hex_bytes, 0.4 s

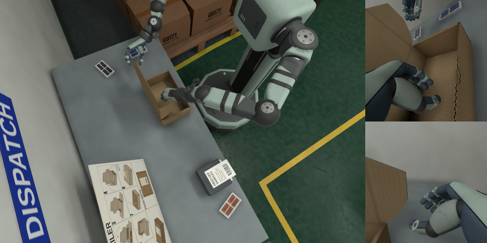R -203 856 567, -2 63 -78, -98 -18 -12, 34, tips 12 17 104, 18 63 106, 3 63 106, -10 63 102. L -32 919 419, -2 99 11, 95 5 -31, 21, tips 13 -23 104, 18 -56 106, 3 -57 105, -11 -57 102. Base. Camera 977, 3 95 31, 100 -3 0

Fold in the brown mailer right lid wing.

8C6B21892555A7DC0073C7FF7C48008008318008008438018008318007AE7C5A0277B710893D658027FD80180081B7FF8008067FA800800800800800800
